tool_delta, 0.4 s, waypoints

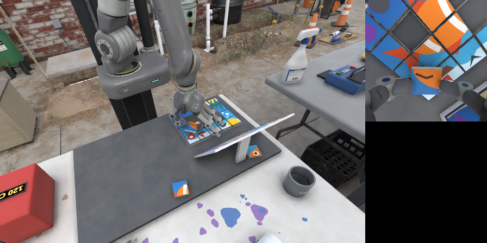R -6 533 532, 4 100 -1, 94 -5 -34, 40, tips 0 -33 158, 30 119 162, 0 30 160, -30 115 165. Base. Camera 590, -6 69 73, 100 8 0

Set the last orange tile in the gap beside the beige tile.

R535503500500497554485t500502499i500500499m500498500 B500500500
